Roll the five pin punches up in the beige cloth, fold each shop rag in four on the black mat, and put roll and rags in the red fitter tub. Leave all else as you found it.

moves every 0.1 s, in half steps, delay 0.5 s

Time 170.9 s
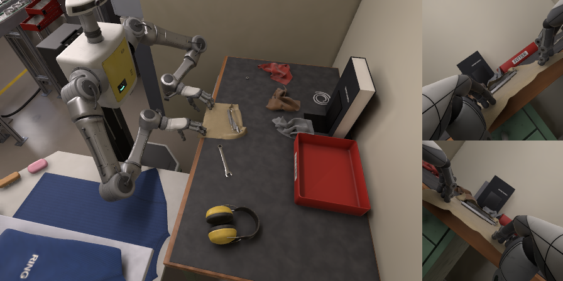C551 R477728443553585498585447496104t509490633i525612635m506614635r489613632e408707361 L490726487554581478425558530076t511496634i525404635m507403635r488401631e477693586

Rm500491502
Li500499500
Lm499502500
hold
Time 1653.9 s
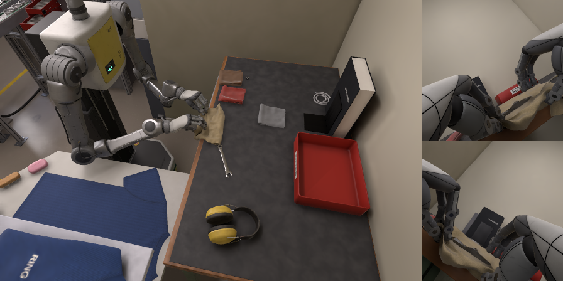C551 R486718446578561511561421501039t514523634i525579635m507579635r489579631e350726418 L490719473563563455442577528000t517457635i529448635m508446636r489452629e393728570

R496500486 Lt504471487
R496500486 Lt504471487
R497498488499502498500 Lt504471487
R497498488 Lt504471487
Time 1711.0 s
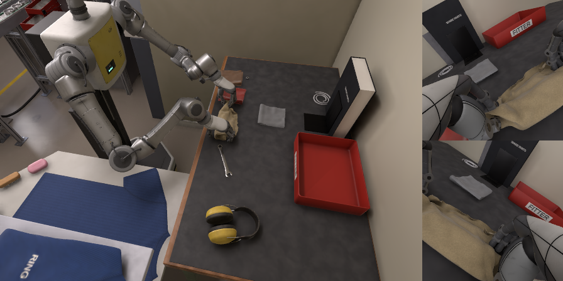C551 R510718433504600509599497488068t511507633i525591636m506591636r488591631e410697388 L519714481499599486404503527000t518453632i525438635m507438635r489443631e456700567

Rt500498500 Lt501482492
R498502501t500501500i500497500m500497500r500499500 Lt501482492
Rt500503499i500498500m500499499r500496500 Lt501482492
Rt501509499i500495500m500498499r500494500 Lt501482492
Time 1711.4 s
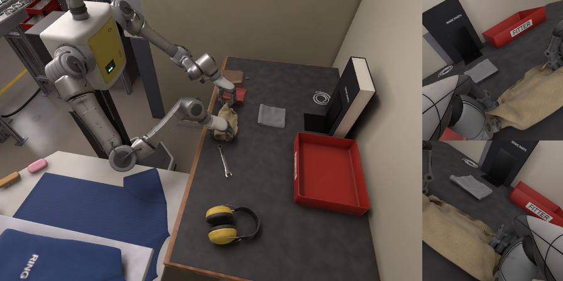C551 R510718433504600509599497488057t513515634i525587635m506589635r488587631e411697388 L519714481499599486404503527000t518453632i525438635m507438635r489443631e456700567

Rt501512499i500494500m500498500r500495500 Lt501482492
Rt501514499i500493500m500496500 Lt501482492
Rt500512499i500494500m500495500r500497500 Lt501482492
Rt500507499i500495499m500495499r500495500 Lt501482492
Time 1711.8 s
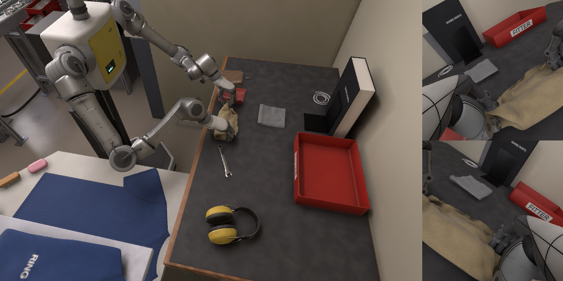C551 R510718433504600509599497488057t513514634i525587635m506588635r488588631e411697388 L519714481499599486404503527000t518453632i525438635m507438635r489443631e456700567

R496500502t499503500m500495500r500494500 Lt501482492
Rt499499501i500498500r500494500 Lt501482492
R496502502t499497501i500500501 Lt501482492
Rr500497500 Lt501482492
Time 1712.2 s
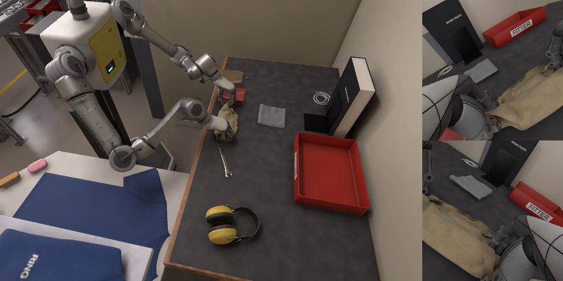C551 R510719433504600509599497488039t515527633i525580635m506585635r488583631e410697388 L519714481499599486404503527000t518453632i525438635m507438635r489443631e456700567

Ri500499500m500498500r500498500 Lt501482492
Lt501482492
Rt499495501i500500499m500499501r500501500 Lt501482492
Rt499493501i500502500m500501501r500505500 Lt501482492
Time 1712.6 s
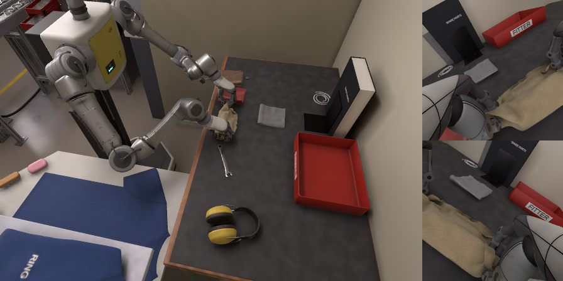C551 R510719433505599509599496488033t515530633i525578635m506580635r489576631e410698388 L519714481499599486404503527000t518453632i525438635m507438635r489443631e456700567

Rt498491501i500503500r500507500 Lt501482492
Rm500502500 Lt501482492
R498502501t499491501m500503500 Lt501482492
Rt499494501i500498500m500501500r500499500 Lt501482492
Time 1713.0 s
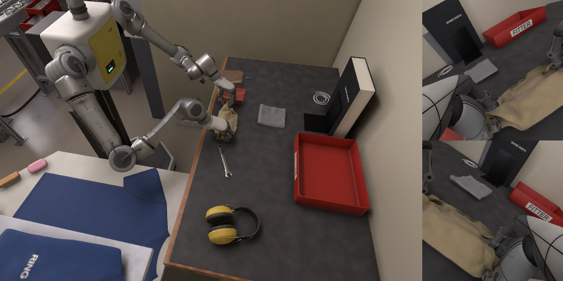C551 R510719433505599509599496488032t515530633i525578635m506579635r489574631e410698388 L519714481499599486404503527000t518453632i525438635m507438635r489443631e456700567

Ri500501500m500501500r500499500 Lt501482492
R496502502t500502500i500499500m500499500r500496500 Lt501482492
Rt500507500i500497500m500498500r500496500 Lt501482492
Rt501511498i500494499m500496499r500496500 Lt501482492
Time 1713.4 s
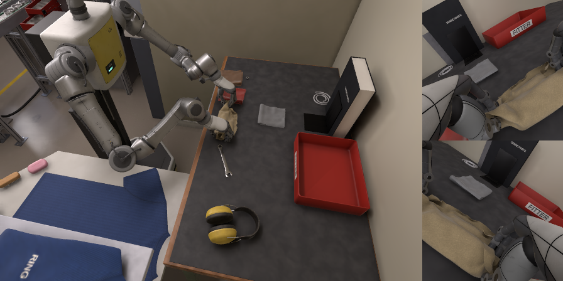C551 R510719433505599509599497488039t514525633i525581635m506580635r488581631e410698388 L519714481499599486404503527000t518453632i525438635m507438635r489443631e456700567

Rt501516497i499492499m500495499 Lt501482492
Rt501512497i499493499m500495499r500497500 Lt501482492
R499502503t500505499i500496499m500497500r500497500 Lt501482492
Rt499499501i500498500r500496500 Lt501482492
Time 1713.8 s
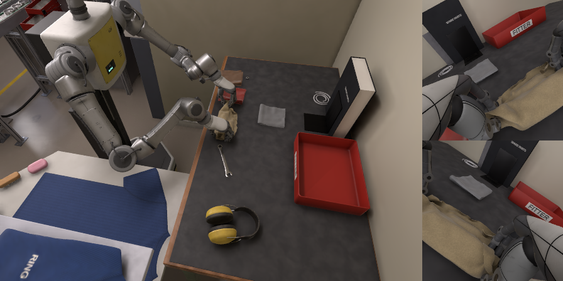C551 R510718433504600509599497488038t514525634i525579635m506580635r489578631e410697388 L519714481499599486404503527000t518453632i525438635m507438635r489443631e456700567

R496502502t498496502i500500501 Lt501482492
Rt498495502i500501501m500500501r500498500 Lt501482492
Rm500499501r500498500 Lt501482492
Rt499496501r500498500 Lt501482492
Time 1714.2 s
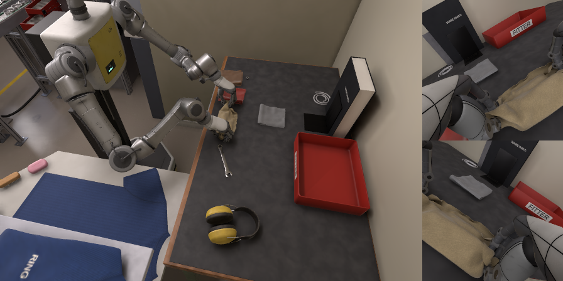C551 R510719433505599509599496488019t517538631i524573634m506575634r489574631e410698388 L519714481499599486404503527000t518453632i525438635m507438635r489443631e456700567

Rt499496501 Lt501482492
Rt499496501r500499500 Lt501482492
Lt501482492
Rt499495501r500501500 Lt501482492
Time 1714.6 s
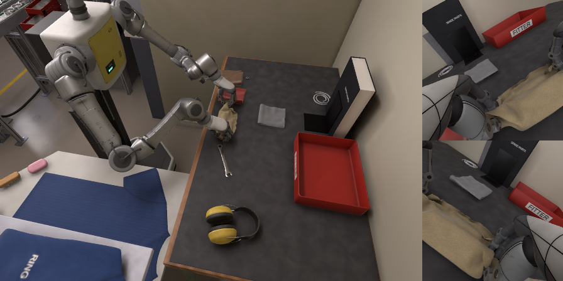C551 R510719433505599509599496488022t516536633i524574635m506574634r489570631e410698388 L519714481499599486404503527000t518453632i525438635m507438635r489443631e456700567

R496502502i501499500r500502500 Lt501482492
Rt499497501i500501500m500501501r500501500 Lt501482492
Rt500503500i500498500m500499500 Lt501482492
Rt500508498i499495499m500498500r500499500 Lt501482492
Rt501514496i499491498m500496499 Lt501482492
Rt501516495i499490498m500494499r500498500 Lt501482492
Rt500513496i499492498m500495499 Lt501482492
Rt500508497i500494498m500496499r500498500 Lt501482492
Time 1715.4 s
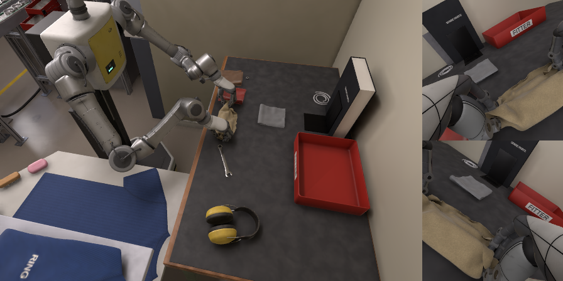C551 R510719433505599509599496488024t516534633i525574635m506574635r489571631e410698388 L519714481499599486404503527000t518453632i525438635m507438635r489443631e456700567

Rt499505499i500494499m500497500r500497500 Lt501482492
Rt499503499i500495499 Lt501482492
Rt499502500i500496500 Lt501482492
R499502503t499501500r500498500 Lt501482492
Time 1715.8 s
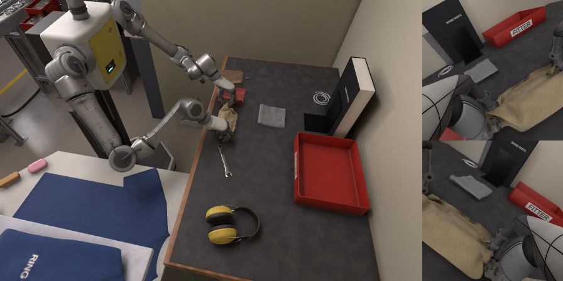C551 R510719433505599509599496488005t518547630i524566634m506570634r489569631e410698388 L519714481499599486404503527000t518453632i525438635m507438635r489443631e456700567

Rt499498501i500498500m500500501r500498500 Lt501482492
Rt498496502i500499500m500501501r500498500 Lt501482492
Rt499498501r500498500 Lt501482492
Rt499499501m500501501 Lt501482492
